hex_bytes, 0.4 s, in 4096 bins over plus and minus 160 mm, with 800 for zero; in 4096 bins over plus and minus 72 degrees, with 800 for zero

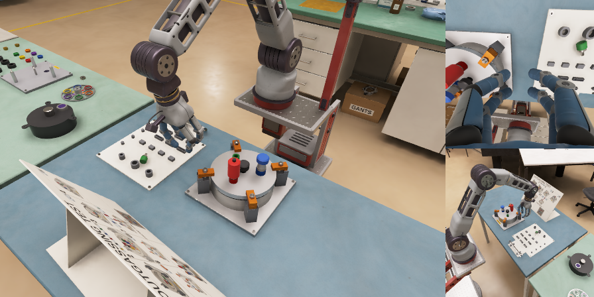R -89 525 653, 20 97 13, -83 10 55, 29, tips 18 -22 147, 18 23 147, -18 22 146, -18 -22 147. Base. Camera 665, 2 64 77, 100 -2 0

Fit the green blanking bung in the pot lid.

877A3A85673B7F22B9C53800800800800800800800800800800800800800800800
